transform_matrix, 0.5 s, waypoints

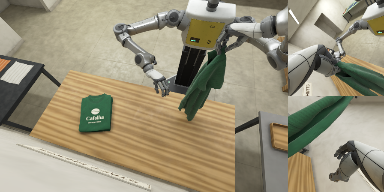R 653 -171 461, 56 36 -75, 35 72 60, 59, tips 13 14 134, 25 89 136, 7 88 135, -12 89 131. L 559 43 763, 17 -24 -96, 45 88 -14, 0, tips 18 -44 134, 27 -55 136, 6 -54 136, -11 -51 132. Base. Camera 1064 -110 1220, -42 -19 -89, -30 95 -6
right matrix: -0.757 0.345 0.555 0.653 0.594 0.718 0.363 -0.171 -0.273 0.605 -0.748 0.461; gripper: 0.059; thumb: 0.013 0.014 0.134; index: 0.025 0.089 0.136; middle: 0.007 0.088 0.135; ring: -0.012 0.089 0.131
left matrix: -0.878 0.449 0.168 0.559 0.406 0.883 -0.236 0.043 -0.254 -0.139 -0.957 0.763; gripper: 0.000; thumb: 0.018 -0.044 0.134; index: 0.027 -0.055 0.136; middle: 0.006 -0.054 0.136; ring: -0.011 -0.051 0.132
base: 0.000 0.000 0.000

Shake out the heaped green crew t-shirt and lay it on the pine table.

right matrix: -0.553 0.828 0.092 0.612 0.565 0.292 0.772 -0.173 0.612 0.479 -0.629 0.441
left matrix: -0.882 0.443 0.159 0.559 0.402 0.885 -0.236 0.043 -0.245 -0.144 -0.959 0.764; thumb: 0.023 -0.086 0.110; index: 0.018 -0.029 0.123; middle: 0.005 -0.040 0.128; ring: -0.011 -0.052 0.132
base: 0.000 0.000 0.001
